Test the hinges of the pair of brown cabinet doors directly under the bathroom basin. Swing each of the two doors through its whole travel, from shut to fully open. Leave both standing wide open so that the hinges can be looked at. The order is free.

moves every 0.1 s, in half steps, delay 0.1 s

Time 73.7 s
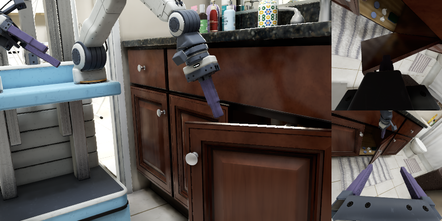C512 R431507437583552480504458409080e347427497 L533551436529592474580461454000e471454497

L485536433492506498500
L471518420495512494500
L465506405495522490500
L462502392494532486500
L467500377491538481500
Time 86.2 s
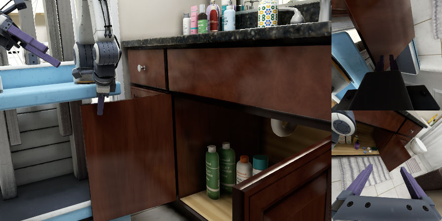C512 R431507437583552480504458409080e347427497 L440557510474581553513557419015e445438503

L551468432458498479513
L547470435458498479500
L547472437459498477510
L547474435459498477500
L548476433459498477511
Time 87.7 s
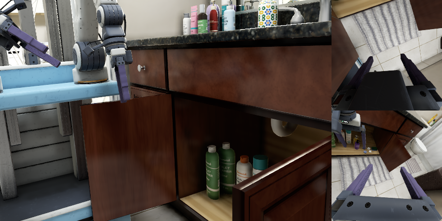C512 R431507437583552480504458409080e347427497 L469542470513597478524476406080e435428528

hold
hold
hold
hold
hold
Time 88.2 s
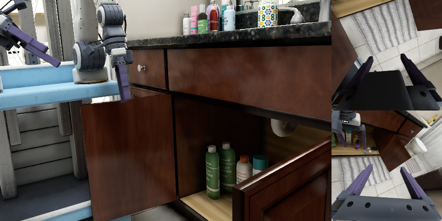C512 R431507437583552480504458409080e347427497 L469542470513597477525475406080e435428529

hold
hold
hold
hold
hold
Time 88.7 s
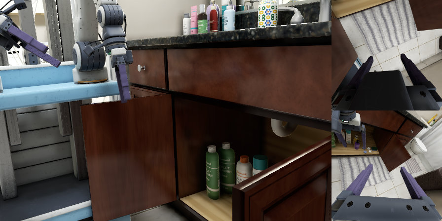C512 R431507437583552480504458409080e347427497 L469542470513597477525475406080e435428529

done
